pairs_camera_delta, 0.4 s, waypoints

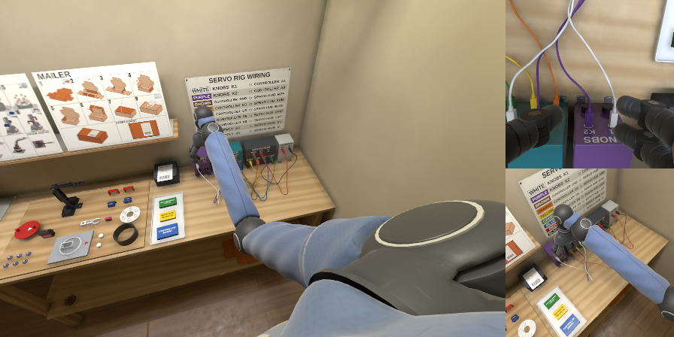R -233 -50 1119, -12 64 76, -96 11 -24, 52, tips 0 -38 176, 15 36 178, -15 37 178. Base. Head -34 45. Camera 944, 0 -70 -71

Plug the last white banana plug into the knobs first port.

position x=+88 y=-24 z=-43 rotation rx=+9.2 ry=+0.5 rz=+0.3 grip=+2 thumb thumb_x=+0 thumb_y=-1 thumb_z=+0 index index_x=+0 index_y=+1 index_z=+0 middle middle_x=+0 middle_y=+1 middle_z=+0 | base forward=+0 left=+0 turn_left=+0.0 | head pan=+0.1 tilt=+0.0
